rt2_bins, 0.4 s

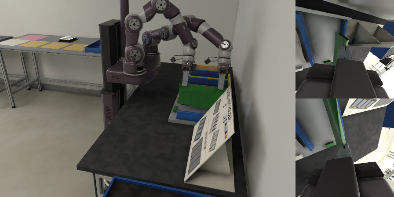R 353 -186 1044, -1 -46 -89, -1 -89 46, 2. L 543 -186 1045, -1 -46 -89, -1 -89 46, 2. Base. Camera 476 -1457 1567, -23 87 -44, 97 26 0

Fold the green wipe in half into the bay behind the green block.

0 127 128 128 128 128 128 248 127 128 129 128 128 128 255 146 125 128
